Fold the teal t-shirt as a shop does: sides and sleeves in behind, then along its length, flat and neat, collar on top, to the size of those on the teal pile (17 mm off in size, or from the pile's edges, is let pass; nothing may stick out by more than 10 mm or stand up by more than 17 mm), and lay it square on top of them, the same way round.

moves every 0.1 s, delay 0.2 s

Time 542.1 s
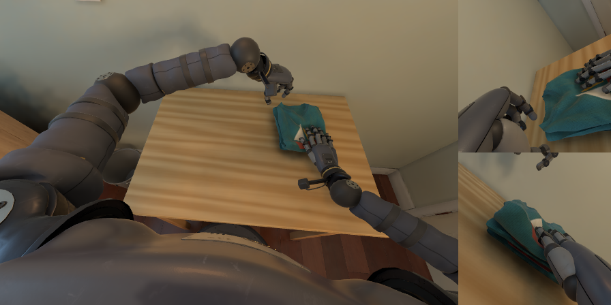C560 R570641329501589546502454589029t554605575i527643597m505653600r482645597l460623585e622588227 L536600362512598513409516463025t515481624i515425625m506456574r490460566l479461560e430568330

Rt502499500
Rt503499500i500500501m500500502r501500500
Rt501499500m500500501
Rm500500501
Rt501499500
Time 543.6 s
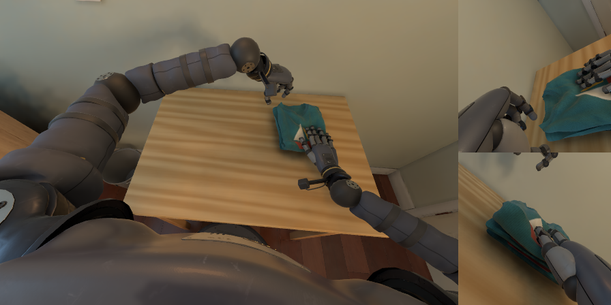C560 R570641329501589546502454589029t555604574i527644596m504652604r482645598l460623585e622588227 L536600362512598513409516463025t515481624i515425625m506456574r490460566l479461560e430568330

R500490500i500500501m500503494
R500489500m500500502
R500488500t501500499
R499487499m500498505e505492503
R499486499t500500499m500498503e505491503
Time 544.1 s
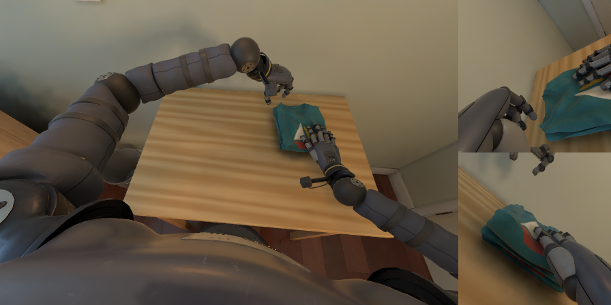C560 R570637329501589545502455589031t555604575i527644597m504655598r482645598l460623585e623586227 L536600362512598513409516463025t515481624i515425625m506456574r490460566l479461560e430568330

R498485498m500499502
R496484496
R493484495
R490485494
R489488494
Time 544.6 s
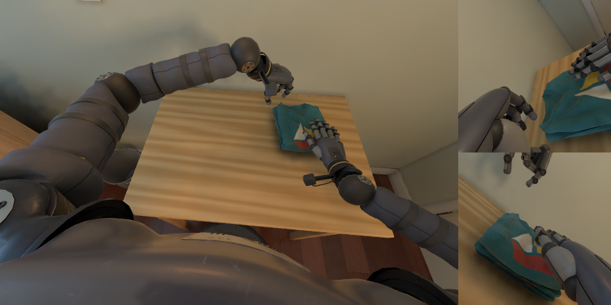C560 R569629327501589545502455589030t555604574i527644597m504654602r482645598l460623585e625582228 L536600362512598513409516463025t515481624i515425625m506456574r490460566l479461560e430568330

R488492494
R487495495
R486496495
R486497496
R486498496
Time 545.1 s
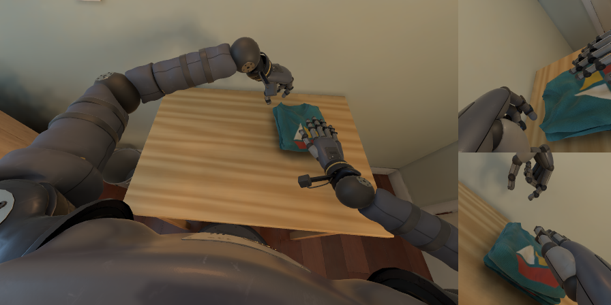C560 R563624324501589545502455589030t556604574i527644597m504653602r482645598l460623585e625584229 L536600362512598513409516463025t515481624i515425625m506456574r490460566l479461560e430568330

R485498496
R485499497
R486499498
R487499498
R488499498e494508508
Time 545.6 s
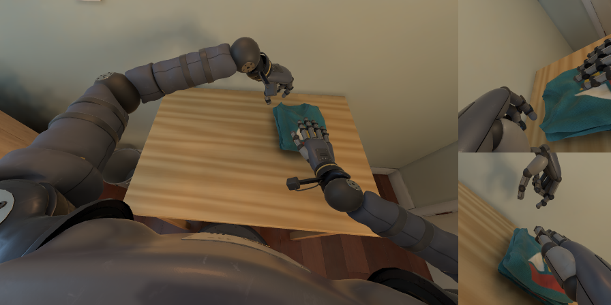C560 R555623322501589545502455589030t556604574i527644597m504653602r482645598l460623585e621589232 L536600362512598513409516463025t515481624i515425625m506456574r490460566l479461560e430568330

R489500498
R491500499
hold
hold
R500500500
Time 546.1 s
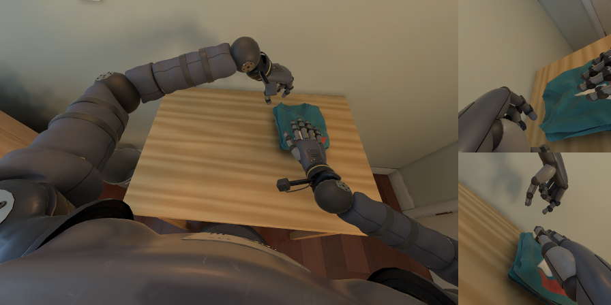C560 R549622322501589545502455589030t556604574i527644597m504653602r482645598l460623585e618594235 L536600362512598513409516463025t515481624i515425625m506456574r490460566l479461560e430568330

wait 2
R500502501
R499504502
R499506503
R499507504
R499508504
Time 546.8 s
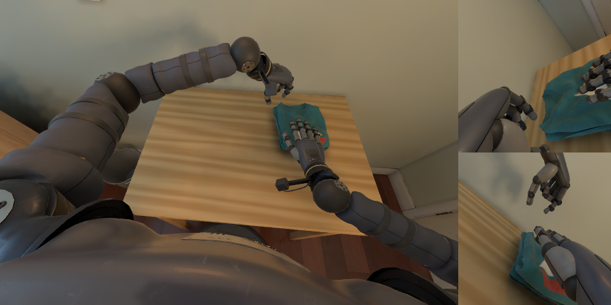C560 R549623322501589545502455589030t556604574i527644597m504653602r482645598l460623585e617595235 L536600362512598513409516463025t515481624i515425625m506456574r490460566l479461560e430568330

R499509504
R499509504
R499510504
R499510503
R499510502
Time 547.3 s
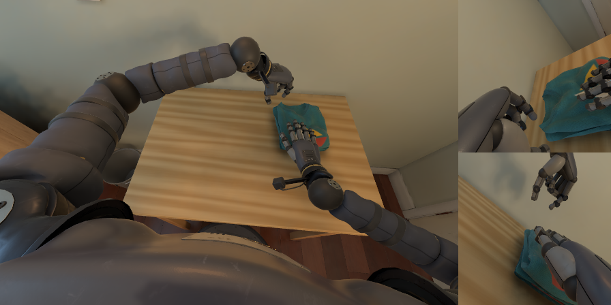C560 R549628324501589545502455589030t556604574i527644597m504653602r482645598l460623585e616597235 L536600362512598513409516463025t515481624i515425625m506456574r490460566l479461560e430568330

R499511502
R499511502
R500511501
R499511501
R500510501e498501501
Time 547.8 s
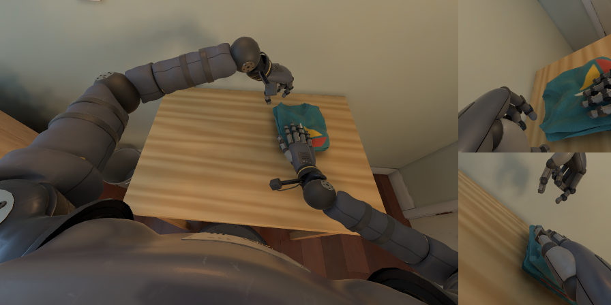C560 R548634326501589545502455589030t556604574i527644597m504653602r482645598l460623585e614599235 L536600362512598513409516463025t515481624i515425625m506456574r490460566l479461560e430568330

R500509501
R500508500
R499508499
R500506500
R500505500
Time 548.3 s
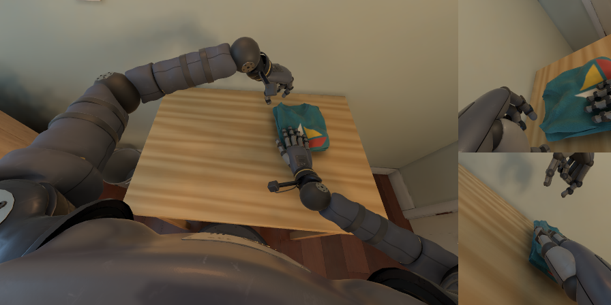C560 R548639326501589545502455589030t556604574i527644597m504654602r482645598l460623585e613600234 L536600362512598513409516463025t515481624i515425625m506456574r490460566l479461560e430568330

R500503500
hold
Rr501500500
hold
Ri500500499
hold
Ri500499500
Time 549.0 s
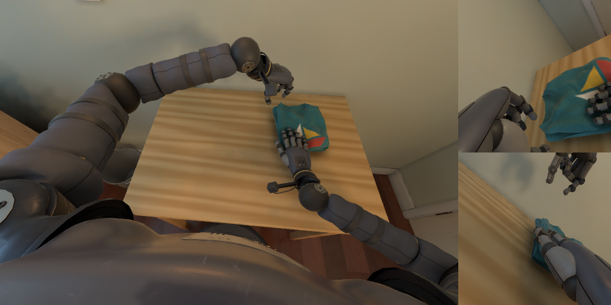C560 R548641326501589546502454589030t556604574i527644597m504654602r483645597l460623585e612601234 L536600362512598513409516463025t515481624i515425625m506456574r490460566l479461560e430568330

hold
Ri500500501 L500500500500499500500t500495500i500504501
L499502501499497500500
Rr500499501 L499503502497494499500i500505500e499499500
L498504504497492499500t500494499i500507499r500500499
L498504504497491499500t500499500i500502500r500499500
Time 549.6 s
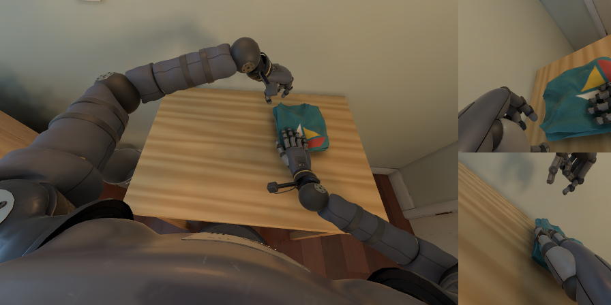C560 R548641326501589545502455589030t556604574i527644596m504654602r483645597l460623585e612601234 L536601362512598513409516461020t515477625i515428626m506456574r490460566l479461560e430568330

L498505503496490498500
L498505503496489498500
L498506504496488498500
Rr499500500 L498507504496488498500r500501500
L498508504496487498500
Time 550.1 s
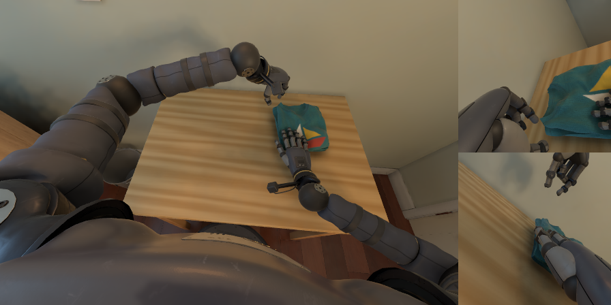C560 R548641326501589546502454589030t556604574i527644597m504654602r483645598l460623585e612601234 L535603364513599508418515445016t515475624i515431626m506456574r490459566l479461560e430570330

L498508504495486498500
L498508504495486498500
Rr501500500 L498509504495485498500
L498510503494484497500
L499510503494484497500
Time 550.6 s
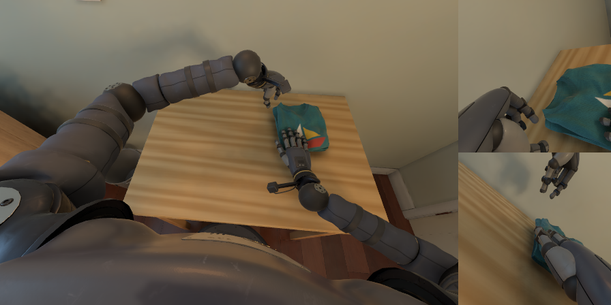C560 R548641326501589545502455589030t556604574i527644597m504654602r482645597l460623585e612601234 L534607366516599503435513425017t515475625i515431626m506456574r490460566l479461560e432574328

L499510503495485497500
L499512502496486497500
L499513502497488497500e504507497
L500514502497489497500
L500514502497489496500
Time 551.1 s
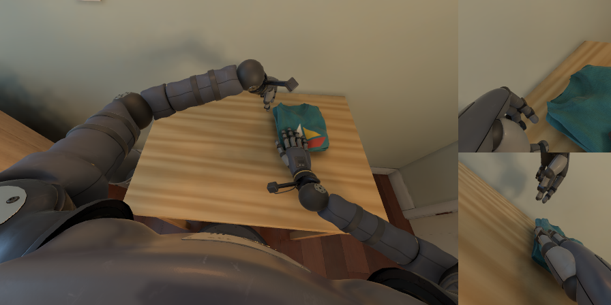C560 R548641326501589545502455589030t556604574i527644597m504654602r483645597l460623585e612601234 L533613368521598498459507409017t515475625i515431626m506456574r490460566l479461560e435580326

L500515501497488496500
L499515501497488497500
L500514501498489497500
L500512501498490496500
L501510500498491497500
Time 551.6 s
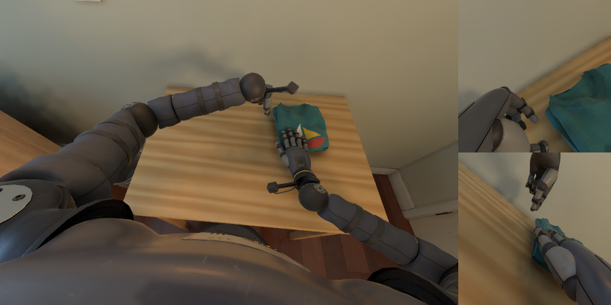C560 R548641326501589545502455589030t556604574i527644597m504654602r483645597l460623585e612601234 L533621368528596498480504402017t515475625i515431626m506456574r490460566l479461560e437585324

L502508500
L504507500
L504506500500500500500
L504504500
L504501500
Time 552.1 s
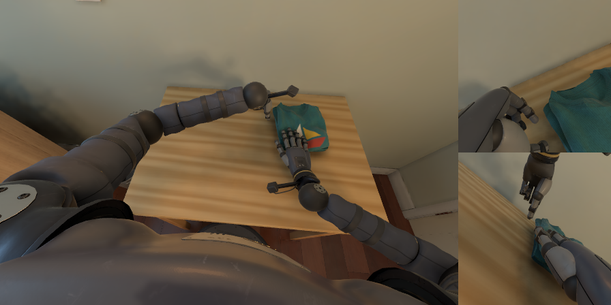C560 R548641326501589545502455589030t556604574i527644597m504654602r483645597l460623585e612601234 L534626369532595499492502400017t515475625i515431626m506456574r490460566l479461560e439589322

L505499499
L505499499
L505499500
L504499500
L503499500
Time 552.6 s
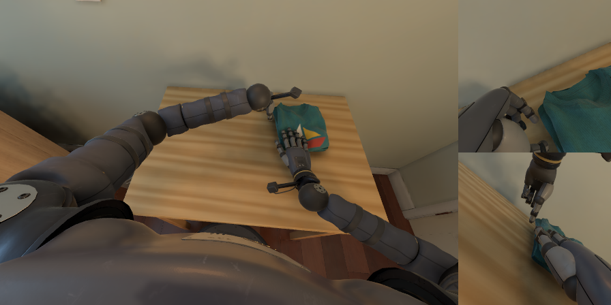C560 R548641326501589545502454589030t556604574i527644597m504654602r483645597l460623585e612601234 L537627369532595499492502400017t515475625i515431626m506456574r490460566l479461560e442589321

L503499500
L503499500
L503499500
L503498500
L503498500
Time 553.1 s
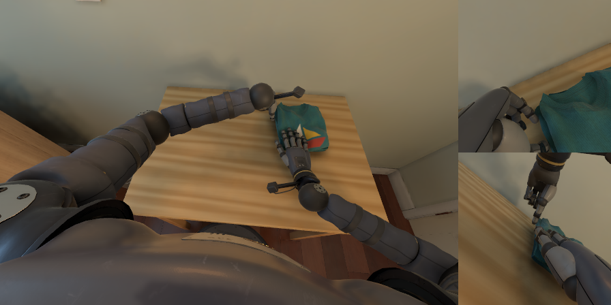C560 R548641326501589545502454589030t556604574i527644597m504654602r483645597l460623585e612601234 L539626369532595499492502400017t515475625i515431626m506456574r490460566l479461560e443589321

L502498500
L502498500
L502498500
L502499500
L501499500
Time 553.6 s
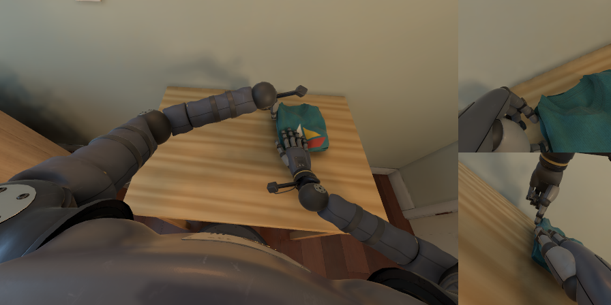C560 R548641326501589545502454589030t556604574i527644597m504654602r483645597l460623585e612601234 L540625369532595499492502400017t515475625i515431626m506456574r490460566l479461560e445589322

hold
hold
L497499500e496497502
L494499500
L492499500
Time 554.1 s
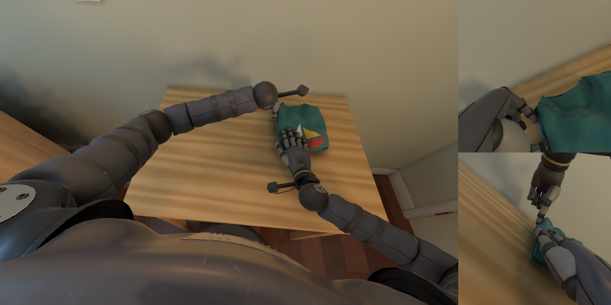C560 R548641326501589545502454589030t556604574i527644597m504654602r483645597l460623585e612601234 L541625369532595499492502400017t515475625i515431626m506456574r490460566l479461560e445589322

L492499500
L493497500
R500499500 L494495500
L496492499
R500498500 L497489499
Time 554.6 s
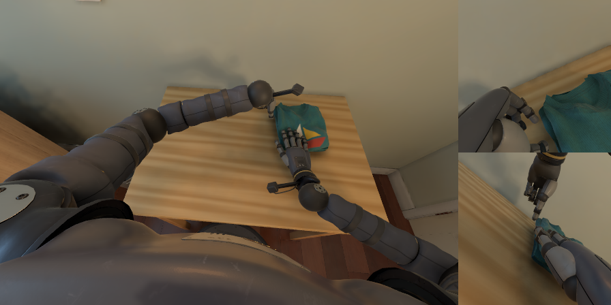C560 R548641326501589545502455589030t556604574i527644597m504654602r483645597l460623585e612601234 L537624369532595499492502400017t515475625i515431626m506456574r490460566l479461560e442588322

R500496500 L497486498
R501492500 L497485498
R501487499 L498485497500501500500
R501482499 L499486497499502501500
R501480500 L500486497499503501500
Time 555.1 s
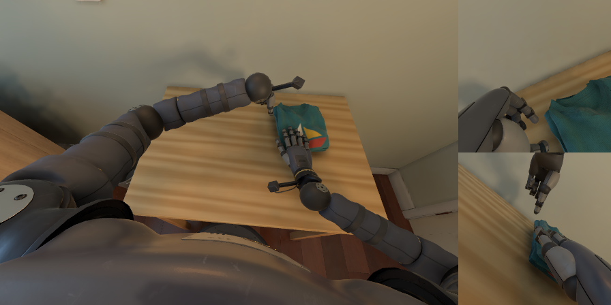C560 R548638326501589545502455589030t556604574i527644597m504654602r483645597l460623585e613600234 L535617368532595499492502400017t515475625i515431626m506456574r490460566l479461560e440586323

R503480500 L501486496498504501500
R508482499 L500488495498505501500e498491505
R514485497 L501488494499505501500e498490505
R524486497 L501488494499504501500
R532487496e523467487 L502489494498504501500
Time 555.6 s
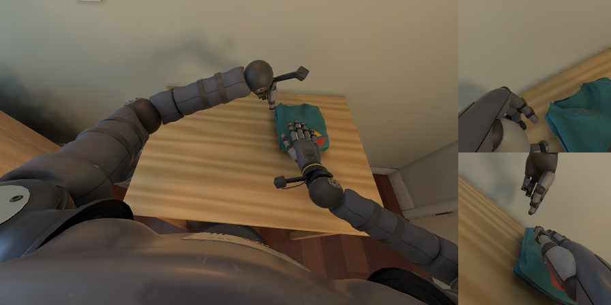C560 R550629326501589545502455589030t556604574i527644597m504654602r483645597l460623585e616597235 L535611366530595495486499401017t515475625i515431626m506456574r490460566l479461560e439582325

R536489496 L502490494498504501500
R537492497 L502490494499504501500
R535495498 L502491494499503501500
R532497498 L502492495499503501500
R531498499 L502494495
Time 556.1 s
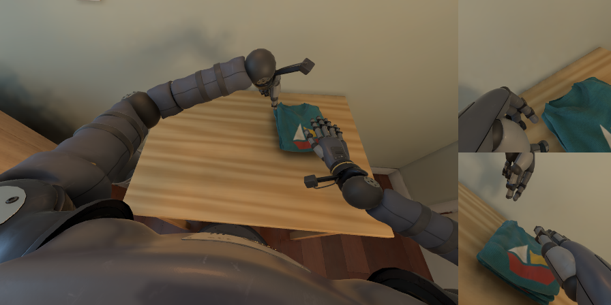C560 R566623324501589545502455589030t556604574i527644597m504654602r483645597l460623585e627580227 L536605362528596491479497402017t515475625i515431626m506456574r490460566l479461560e439579327

R530498500 L502495496499502500500
R528498499 L501497498
R527498499
R526499499
R524499500
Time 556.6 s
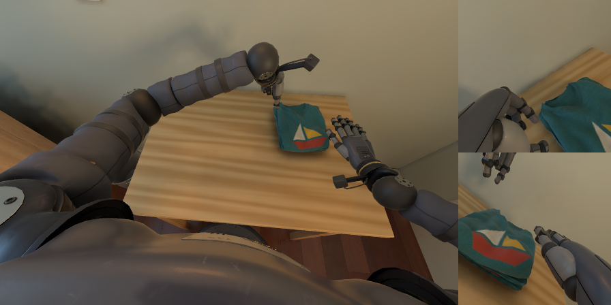C560 R584621323501589545502455589030t556604574i527644597m504654602r483645597l460623585e631566220 L537602360527596488475495403017t515475625i515431626m506456574r490460566l479461560e440577328

R522500500
R520500499
R518500499
R515499500
R509500500
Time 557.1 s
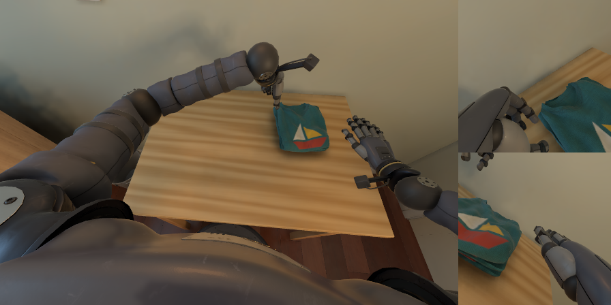C560 R597621323501589545502455589030t556604574i527644597m504654602r483645597l460623585e633557216 L537602360527596488475495403017t515475625i515431626m506456574r490460566l479461560e440577328

hold
R500500500
hold
R499500500
R494500503 L498497497500502501500
R488501505 L496495495500503501500
R485501507 L494492493500504501500
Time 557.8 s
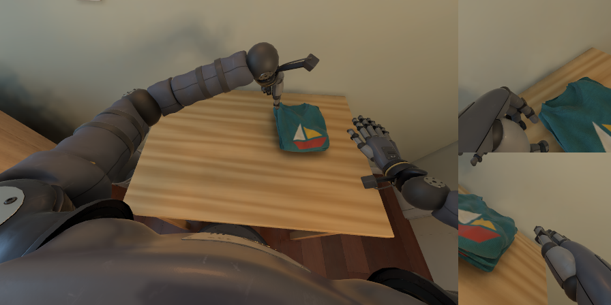C560 R600621323501589545502455589030t556604574i527644597m504654602r483645597l460623585e633555215 L537602360527596488475495403017t515475625i515431626m506456574r490460566l479461560e440577328

R484501508 L493491491499506501500
R482501509 L493490490499507502500
R481501509 L492489489499507502500
R481502509 L492488488499507502500
R480502510e496517515 L491487487499508502500
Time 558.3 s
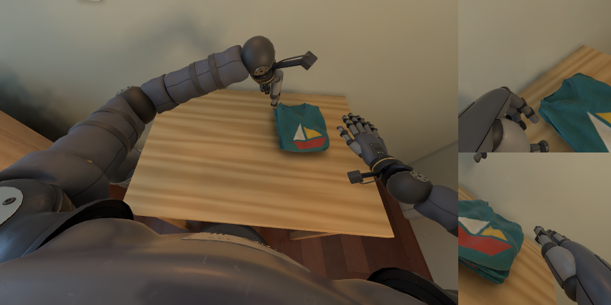C560 R592622327501589545502455589030t556604574i527644597m504654602r483645597l460623585e632563219 L534598356523596485467493406017t515475625i515431626m506456574r490460566l479461560e438575328

R479502511 L491487488499508502500
R479501512 L491488488499508502500
R479502512 L491488488499508502500
R478502512 L492488488499508502500
R478503513 L493489489499507502500
